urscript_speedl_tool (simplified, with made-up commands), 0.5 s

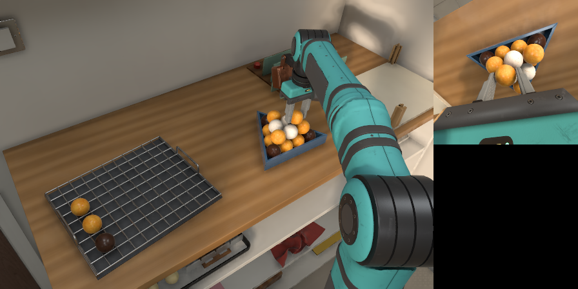R 247 672 837, 0 100 0, -90 0 -44, 42. Camera 781, 1 69 73, 100 -2 0

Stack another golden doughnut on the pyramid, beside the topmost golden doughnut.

speedl(in_tool([0.000, 0.003, -0.015, 0.00, 0.00, 0.00]), a=5)
rq_move(134)
